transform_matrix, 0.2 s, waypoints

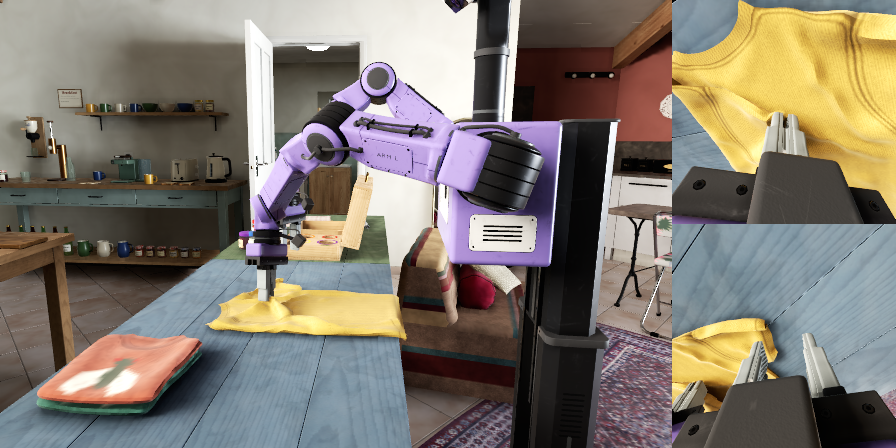R 537 -235 902, 0 1 -100, -47 -88 -1, 42. L 537 -24 835, -2 23 -97, -46 -87 -19, 4. Base. Camera 223 940 1197, 15 -97 -19, -99 -15 0
right matrix: 0.883 -0.470 0.002 0.537 -0.470 -0.883 0.006 -0.235 -0.001 -0.006 -1.000 0.902; gripper: 0.042
left matrix: 0.887 -0.461 -0.022 0.537 -0.444 -0.866 0.230 -0.024 -0.126 -0.194 -0.973 0.835; gripper: 0.004
base: 0.000 0.000 0.000

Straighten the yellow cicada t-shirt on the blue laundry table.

right matrix: 0.883 -0.470 0.002 0.537 -0.470 -0.883 0.006 -0.234 -0.001 -0.006 -1.000 0.901
left matrix: 0.881 -0.472 -0.019 0.536 -0.454 -0.858 0.241 -0.025 -0.130 -0.204 -0.970 0.830
